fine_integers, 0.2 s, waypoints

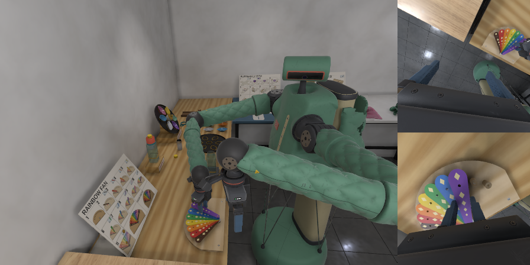R 632 274 55, 0 0 -100, -64 -76 0, 30. L 556 616 382, 0 0 -100, 0 -100 0, 110. Base. Camera 668 1115 934, -5 -88 -47, -99 9 -7
63185,27449,5521,29473,-10765,3,2995,55615,61570,38181,31416,-1,-21,11000,0,0,0

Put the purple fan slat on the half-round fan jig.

63180,27527,5160,29475,-10765,6,2603,55617,61574,38178,31422,0,-7,11000,1,6,1
